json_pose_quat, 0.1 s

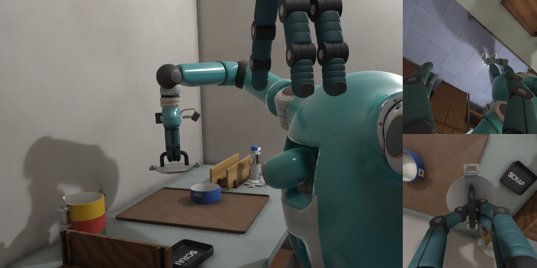R 360 -390 222, -1 -1 -100, 9 100 -1, 0, tips 0 -3 144, 12 3 145, -12 3 145. L 302 409 451, 0 0 -100, 0 -100 0, 126, tips 0 75 145, 12 -74 147, -12 -74 147. Base. Camera 418 744 454, -12 -98 -15, -99 13 -4
{"right": {"position": [0.360, -0.390, 0.222], "rotation": [0.006, -0.045, -0.999, 0.004], "gripper": 0.000, "thumb": [0.000, -0.003, 0.144], "index": [0.012, 0.003, 0.145], "middle": [-0.012, 0.003, 0.145]}, "left": {"position": [0.302, 0.409, 0.451], "rotation": [0.001, -1.000, 0.000, 0.000], "gripper": 0.126, "thumb": [0.000, 0.075, 0.145], "index": [0.012, -0.074, 0.147], "middle": [-0.012, -0.074, 0.147]}, "base": [0.000, 0.000, 0.000]}

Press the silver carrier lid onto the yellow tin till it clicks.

{"right": {"position": [0.402, -0.374, 0.222], "rotation": [0.005, 0.033, -0.999, 0.005], "thumb": [0.000, 0.009, 0.137], "index": [0.012, -0.005, 0.141], "middle": [-0.012, -0.007, 0.140]}}
